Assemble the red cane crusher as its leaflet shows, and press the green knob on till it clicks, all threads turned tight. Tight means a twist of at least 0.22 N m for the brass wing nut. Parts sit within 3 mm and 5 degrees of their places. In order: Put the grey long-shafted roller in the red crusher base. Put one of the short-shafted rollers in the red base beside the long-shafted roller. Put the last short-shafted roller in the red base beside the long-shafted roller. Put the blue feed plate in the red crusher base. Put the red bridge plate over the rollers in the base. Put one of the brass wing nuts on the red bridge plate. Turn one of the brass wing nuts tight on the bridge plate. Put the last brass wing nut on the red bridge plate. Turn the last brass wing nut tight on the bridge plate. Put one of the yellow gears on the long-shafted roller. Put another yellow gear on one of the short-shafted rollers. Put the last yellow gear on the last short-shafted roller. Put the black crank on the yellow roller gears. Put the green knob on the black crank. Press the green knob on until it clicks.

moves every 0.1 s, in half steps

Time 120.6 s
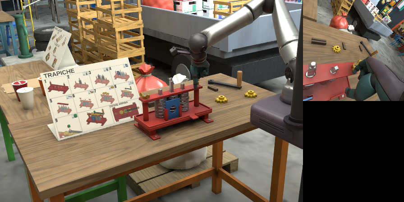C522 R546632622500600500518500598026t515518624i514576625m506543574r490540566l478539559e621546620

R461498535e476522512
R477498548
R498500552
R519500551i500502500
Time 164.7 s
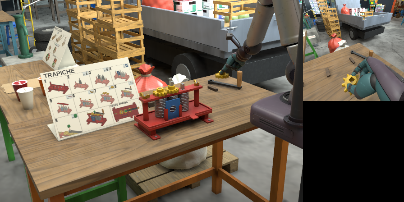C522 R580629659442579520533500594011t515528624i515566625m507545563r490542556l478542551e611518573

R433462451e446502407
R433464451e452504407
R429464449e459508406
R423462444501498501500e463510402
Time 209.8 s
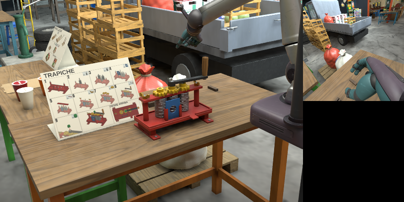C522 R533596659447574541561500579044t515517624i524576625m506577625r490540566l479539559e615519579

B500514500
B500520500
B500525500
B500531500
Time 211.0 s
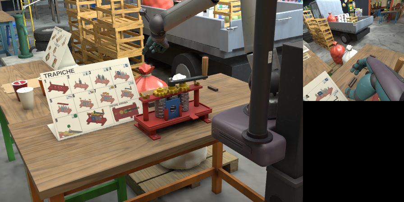C522 R492596635447574541561500579044t515517624i524576625m506577625r490540566l479539559e574519554

B500568500
B500571500
B500573500
B499575500
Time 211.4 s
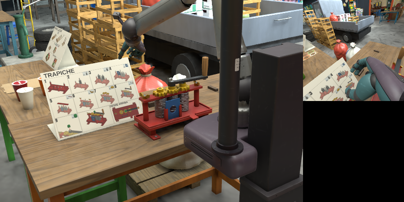C522 R467596620447574541561500579044t515517624i524576625m506577625r490540566l479539559e548519540

B499576500
B500576500
B500576500
B500576500
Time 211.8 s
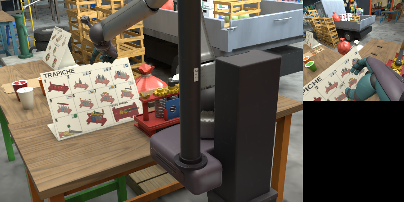C522 R443596606447574541561500579044t515517624i524576625m506577625r490540566l479539559e521519524

B499576500
B499575500
B499573500
B500571500
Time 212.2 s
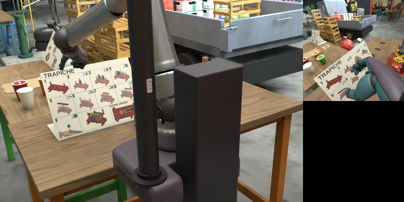C522 R416596590447574541561500579044t515517624i524576625m506577625r490540566l479539559e494519508

B500569500
B500567500
B500563500
B500560500
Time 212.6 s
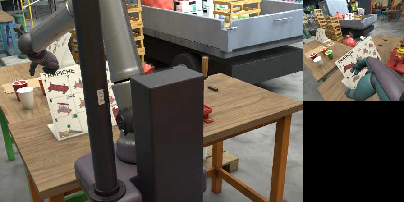C522 R388596574447574541561500579044t515517624i524576625m506577625r490540566l479539559e470519494

B500556500
B500552500
B500547500
B499542500
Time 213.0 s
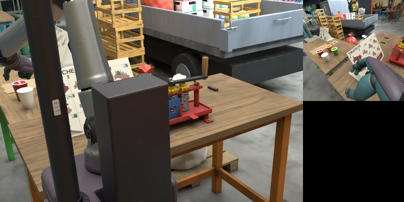C522 R370596563447574541561500579044t515517624i524576625m506577625r490540566l479539559e451519483

B499537500
B500532500
B500527500
B500521500
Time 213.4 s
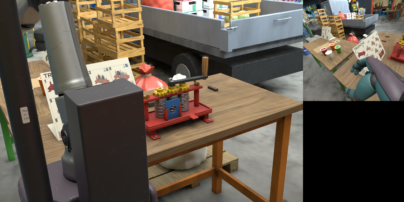C522 R358596556447574541561500579044t515517624i524576625m506577625r490540566l479539559e440519476

B500515500
B500510500
B500505499
B500503496
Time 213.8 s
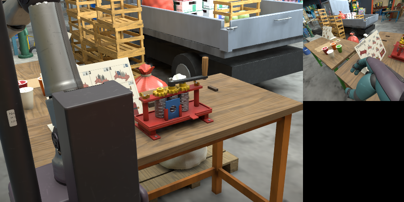C522 R354596554447574541562500579044t515517624i524576625m506577625r490540566l479539559e436519473

B500505491
B500510483
B500516476
B501521469
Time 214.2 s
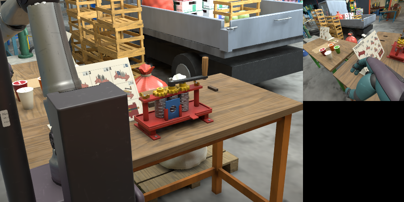C522 R356596557449574544565500576044t515517624i524576625m506577625r490540566l479539559e434519473

B501525463
B501528456
B501531449
B502535444
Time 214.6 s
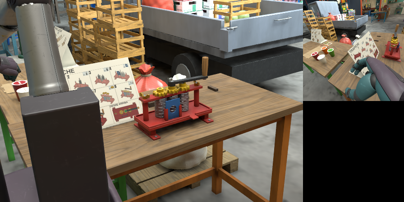C522 R362596564454574550574500568044t515517624i524576625m506577625r490540566l479539559e429519471

B502539439
B503543434
B503545428
B504548424
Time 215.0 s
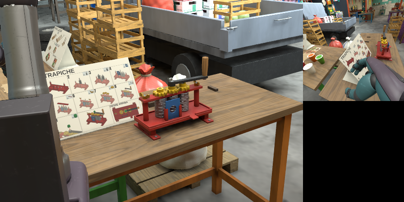C522 R372596573464574557585500553044t515517624i524576625m506577625r490540566l479539559e421519469

B504550421
B504552418
B504553416
B504554414
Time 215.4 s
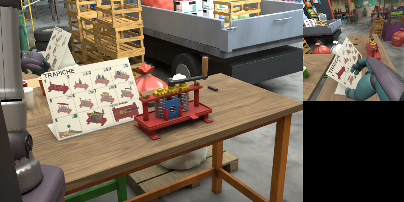C522 R385596580477574563594500534044t515517624i524576625m506577625r490540566l479539559e410519469

B504555412
B505556411
B505557411
B505557412
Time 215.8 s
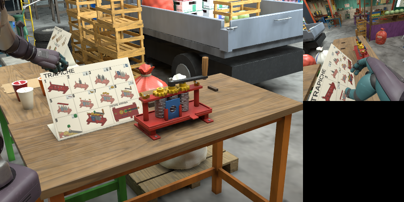C522 R403596585493574567600500510044t515517624i524576625m506577625r490540566l479539559e399519472

B504555412
B504554414
B504553416
B504552418
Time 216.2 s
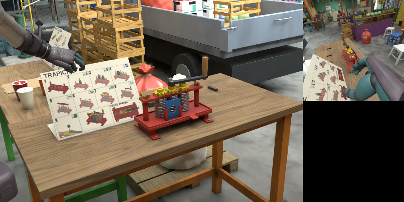C522 R424596586512574566598500481044t515517624i524576625m506577625r490540566l479539559e390519477

B504549421
B503547425
B503544430
B502542435
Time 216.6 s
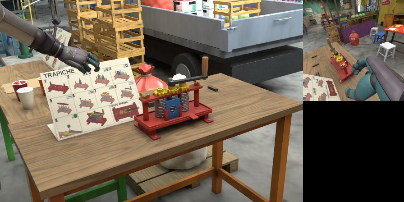C522 R438596583525574563593500463044t515517624i524576625m506577625r490540566l479539559e383519483

B502538440
B502535445
B502531451
B501527457
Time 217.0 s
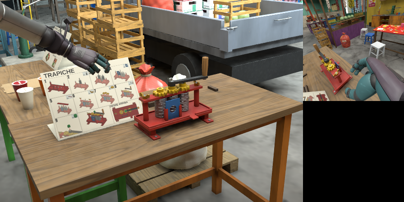C522 R451596578536574557584500446044t515517624i524576625m506577625r490540566l479539559e378519489

B501523463
B500519470
B500515477
B500510485
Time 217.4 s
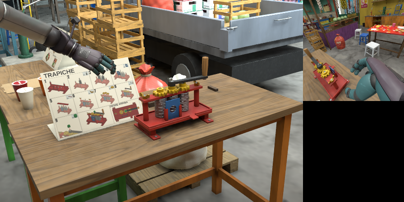C522 R456596574541574554579500439044t515517624i524576625m506577625r490540566l479539559e376519492

B500505492
B500503498
B500508500
B500517500
